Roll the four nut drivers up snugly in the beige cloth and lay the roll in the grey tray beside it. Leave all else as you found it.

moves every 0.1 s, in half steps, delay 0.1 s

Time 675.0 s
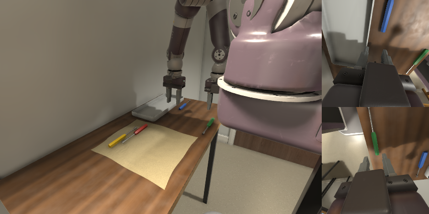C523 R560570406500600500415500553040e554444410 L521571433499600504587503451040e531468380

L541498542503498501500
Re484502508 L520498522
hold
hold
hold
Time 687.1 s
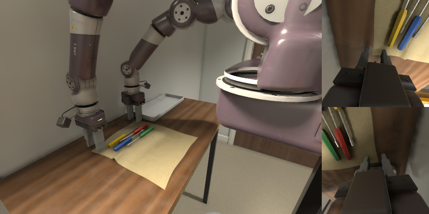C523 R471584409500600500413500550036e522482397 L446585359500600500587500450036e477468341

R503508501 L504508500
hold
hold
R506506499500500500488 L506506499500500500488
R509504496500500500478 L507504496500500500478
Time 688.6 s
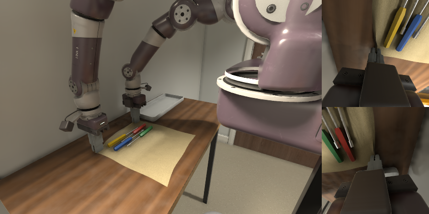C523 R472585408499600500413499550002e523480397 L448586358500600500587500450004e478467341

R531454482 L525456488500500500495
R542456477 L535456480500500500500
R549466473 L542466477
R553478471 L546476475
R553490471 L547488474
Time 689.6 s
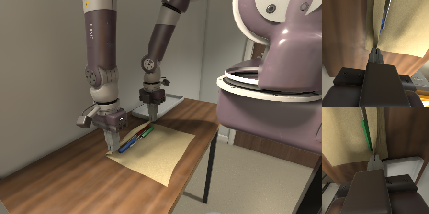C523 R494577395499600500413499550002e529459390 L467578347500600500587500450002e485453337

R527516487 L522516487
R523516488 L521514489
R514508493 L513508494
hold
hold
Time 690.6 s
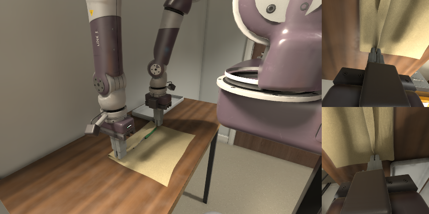C523 R498580393500600500413500550016e529460389 L471581345500600500587499450019e485455337

hold
R504486498 L504488498
R507466496 L507466496
R524458486501500502514 L524458486500500500514
R553466471 L555466471
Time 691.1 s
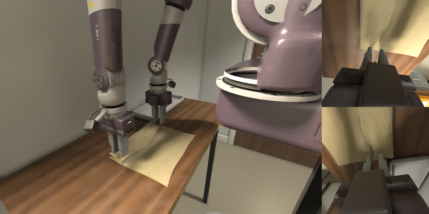C523 R500575392499600500413499550036e531454388 L473576344500600500587500450035e487450336

R577480457 L579480456e535474480
R593494449e511470468 L592492447e561490465
R598504445e496484482 L598506445e583506452
R599512444 L599514444
R588518452 L588518452
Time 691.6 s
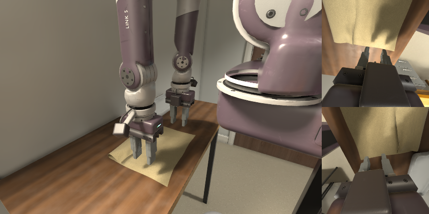C523 R524574378499600500413499550036e534448379 L496575330500600500587500450036e503448327

R565514465e502510463 L568514462
R540508478499500498500 L544510476
R520504490 L518504491500500500500
Le587508450
Le587504450
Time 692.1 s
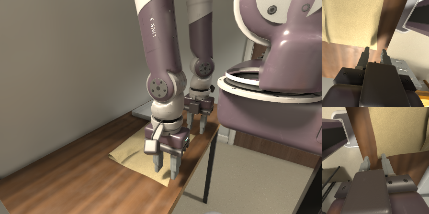C523 R533576373499600500413499550036e535449373 L506577325500600500587500450036e503450326

Le587506450
hold
hold
R496512506 L506512504
R492524511 L509524509
R492530511 L507528510
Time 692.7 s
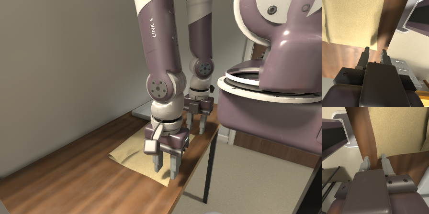C523 R532578373499600500413499550036e533452374 L506579325500600500587500450036e503453328

R494528510 L505528506
R498524505502500499500 L505524502
R501520502 L504520500
R504512498500500500500 L502510499
L502502499
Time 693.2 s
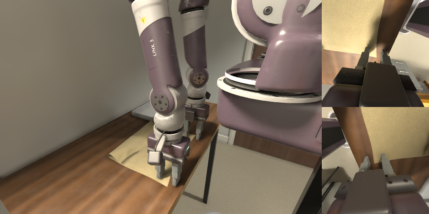C523 R531585375500600501413500550036e530458375 L507585326500600500587500450036e501458330

hold
R500498500
R500498500
R500500500
R502502499
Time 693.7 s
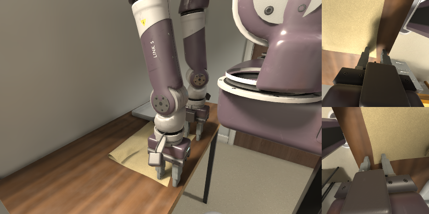C523 R531585375500600500413500550036e530458375 L507585326500600500587500450036e501459330

R502502499
hold
hold
hold
hold
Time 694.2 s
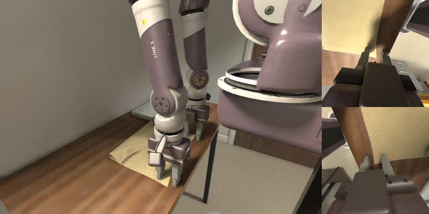C523 R531585375500600500413500550036e530458375 L507585326500600500587500450036e501459330

L502502499500500500500
R501504502
hold
hold
hold
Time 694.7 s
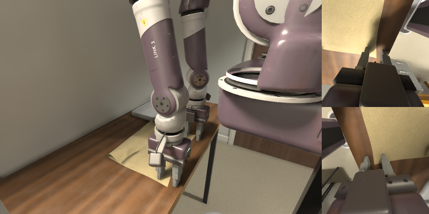C523 R531585375500600500413499550036e530458375 L507585326499600500587501450036e501459330

hold
hold
R499506503499500498488 L497502504500500500488
R497506504499500498478 L496502504500500500478
R497506504 L494504505
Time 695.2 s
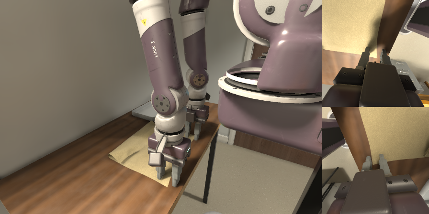C523 R530585375499600500413499550015e530458375 L507585327499600500587501450019e502459330

R497506504499500498493 L496502502499500498493
R497506504500500500493 L495502503500500500493
R497506504 L496502502
R497506504 L496502502500500500495
hold
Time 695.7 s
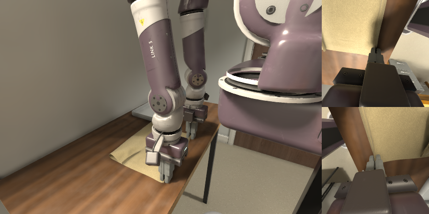C523 R530585376500600500413500550007e530458376 L506585327499600500587501450002e501459330

hold
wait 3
R487492511 L487488509
R471476519 L470470517
R455456527 L453450528
R446440531 L442436536
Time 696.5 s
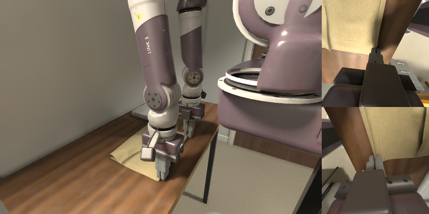C523 R525582378500600500413500550007e531454380 L501581330500600500587501450002e502452329

R442434536 L438430537
R438434537e512472514 L436428538e501444497
R436434538500500500500e523464524 L434428537
R435436539e518474522 L430432539e497458499
R431456541e502494521 L427450543
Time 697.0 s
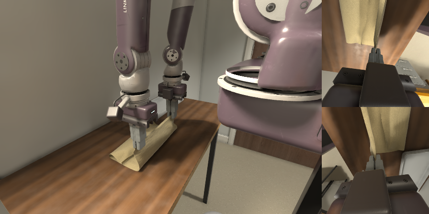C523 R510566387500600500413500550007e536444385 L485565339500600500587500450002e503441328

R424480545e483518524 L422474545
R427522543e467548523 L424518545
R434552537 L429552542
R443566533 L437570536
R450566529 L446570531
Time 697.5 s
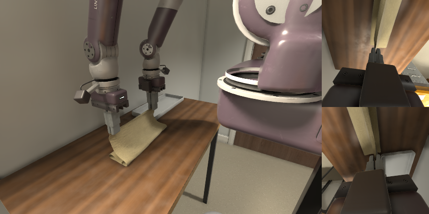C523 R489568399501600500413501550007e529456393 L464566351501600500587499450002e492449335

R464554522 L459558525
R474538515 L470542520
R479528512 L476530514
R481524512 L479524512
R480522514 L479520512
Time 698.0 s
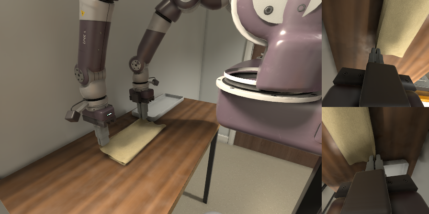C523 R480579404501600500413500550007e524469395 L454579357500600500587500450002e485462338

R480520514 L480520514
R479518512 L480518514
R483514511 L481516512
R490508507 L489508505
hold
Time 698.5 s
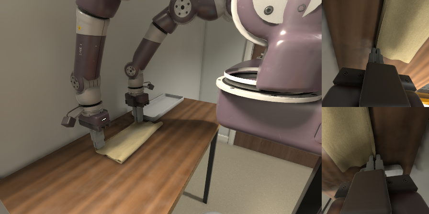C523 R475584407500600500413500550007e523477397 L448584360500600500587500450002e482468340

hold
hold
L503498501
hold
hold
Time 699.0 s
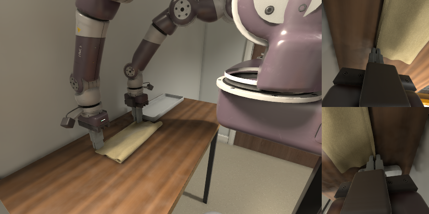C523 R474584408500600500413500550007e523477397 L448584360500600500587500450002e482468340

R504496500
hold
hold
hold
R502498499500500500511 L502498499500500500516
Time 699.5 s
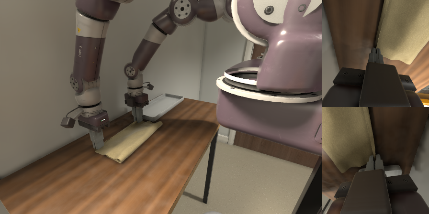C523 R475584408500600500413500550007e523477397 L448584360500600500587500450002e482468340

hold
R503498501
hold
R503486501 L503488501
R500468500 L501468502498500501500
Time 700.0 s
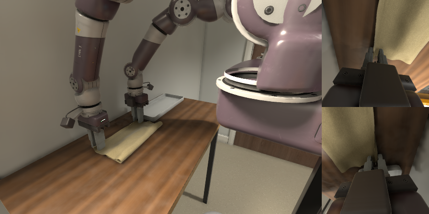C523 R475584408500600500413500550018e523476397 L448584360500600500587500450018e482468340

R508456485 L519456502
R523458457 L549458500499500498500
R532470435498500501489 L572472500499500498490
R533488428 L582490504
R527506437499500498500 L570506505
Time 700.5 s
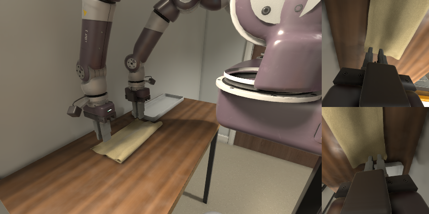C523 R478576400499600500413499550004e524466392 L456576361500600500587500450013e487459340

R517518458 L547518504
R513524478 L526526503
R509526491 L513528500
R513520491 L515520495
R522510487 L523508488
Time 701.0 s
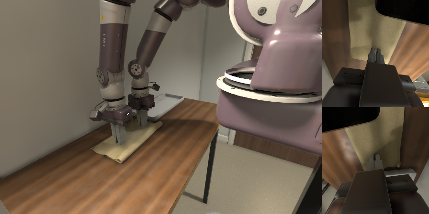C523 R482581390500600500413500550004e524467386 L467581361500600499587499450005e491460343

R534504483 L535502480500500500497
R539504480 L538502479
R541504480 L538502477500500500505
R540504478 L538502477500500500507
R538504479 L538502477
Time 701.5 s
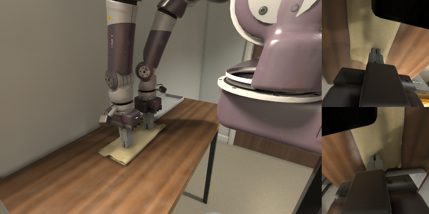C523 R490581385500600500413500550004e525463384 L475581357500600500587500450007e493458342

R538504481 L535502480
R529494486 L526492485
R518474491 L517472489
R491466504 L493466504
R462474523 L462474523
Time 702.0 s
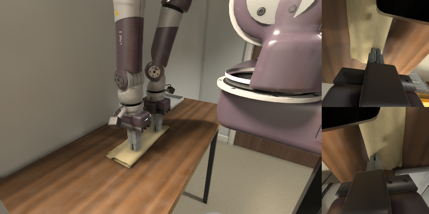C523 R497579381500600500413500550004e528458381 L482579353500600500587500450004e497454341

R455496527 L455496527
R473518518 L472516516
R494526505 L492526506
R504524498 L502524499
R513516494 L513516494
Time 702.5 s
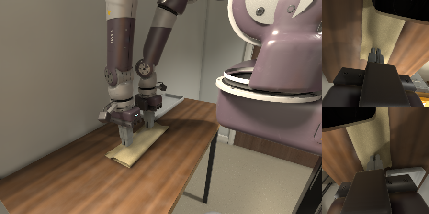C523 R490579385501600499413501550004e526462384 L474580357501600499587499450004e494456342

R521506489 L521506489
R532504484 L532502484
R536504482 L537502479
R538504479 L538502479
R540504478 L540502478
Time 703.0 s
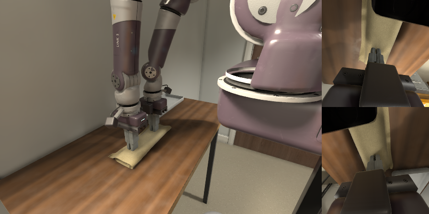C523 R495581382500600500413500550004e527461382 L480581354500600500587500450004e495457342

R540504478 L538504479
R535506480 L534504479
R527494487 L526494485
R514476493 L515478490
R506464504500500500540 L500466496500500500540
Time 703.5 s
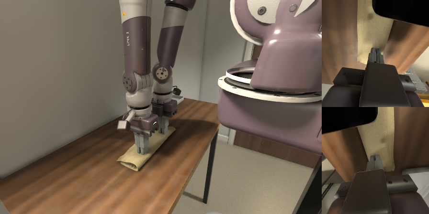C523 R503580378500600500413500550004e529458379 L488581349500600500587500450004e498455341

R505466520500500500540 L488464495500500500540
R504478522500500500540 L488476495500500500540
R503490514500500500535 L495488498499500498539
hold
hold
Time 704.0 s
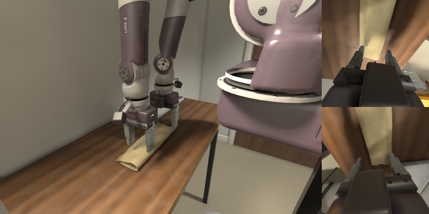C523 R504574381500600500413500550079e531452381 L486574348500600500587500450078e499449338

hold
hold
hold
hold
R495512503500500500506 L499514503501500502500
R489526505 L496528504
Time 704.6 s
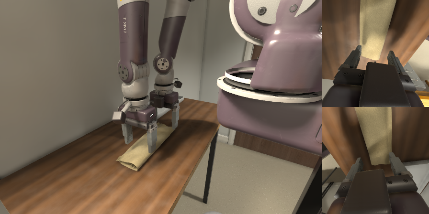C523 R504575381500600500413500550085e531453381 L486575348500600500587500450079e499450338

R491534504 L496534504
R495536503501502502500 L497534504
R498532501 L501530502
R502526499 L502526499
R502516499 L502516499
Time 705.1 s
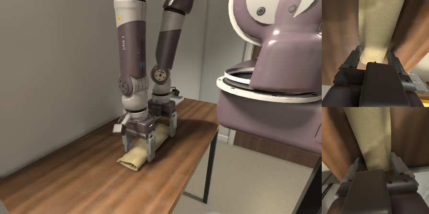C523 R502584382500600500414500550085e527461381 L485584349500600500587500450079e495458341

R503508501500500500467 L503506501501500502473
L503502501
R500502500500500500460 L500500500500500500473
R502502499 L502500499
R504500498500500500490 L504500498498500501490
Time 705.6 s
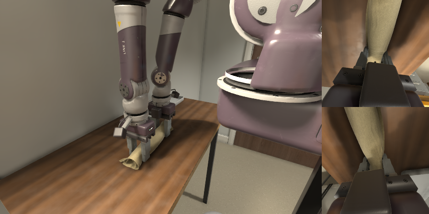C523 R501585382500600500414500550040e527462381 L485585349500600500587500450041e495459341

R502500499500500500490
R503502501500500500490 L500500500500502500490
R503500501500500500490 L503500501500502500490
R503502501500500500490 L504500498499500498490
R503502501500500500490 L504500498499500498490
